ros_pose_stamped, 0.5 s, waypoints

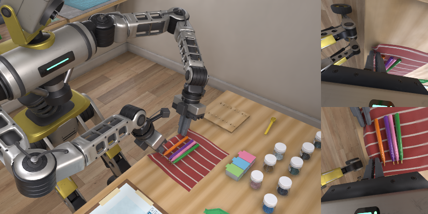R 355 125 16, 5 38 -93, 99 -13 0, 6. L 369 238 16, -5 -37 -93, 99 -13 1, 7. Base. Camera 828 -339 727, -54 56 -63, 77 64 -9
right_pose: {position: {x: 0.3549, y: 0.1255, z: 0.0159}, orientation: {x: -0.739, y: -0.646, z: -0.146, w: 0.127}}
right_gripper: {position: 0.0055}
left_pose: {position: {x: 0.3690, y: 0.2375, z: 0.0157}, orientation: {x: 0.740, y: 0.645, z: -0.141, w: 0.127}}
left_gripper: {position: 0.0068}
base: {forward: 0.0000, left: 0.0000, turn_left: 0.000}

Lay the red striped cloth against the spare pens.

right_pose: {position: {x: 0.3587, y: 0.1279, z: 0.0139}, orientation: {x: -0.739, y: -0.645, z: -0.145, w: 0.126}}
right_gripper: {position: 0.0005}
left_pose: {position: {x: 0.3715, y: 0.2338, z: 0.0128}, orientation: {x: 0.740, y: 0.646, z: -0.142, w: 0.126}}
left_gripper: {position: 0.0019}
base: {forward: -0.0002, left: 0.0000, turn_left: 0.000}
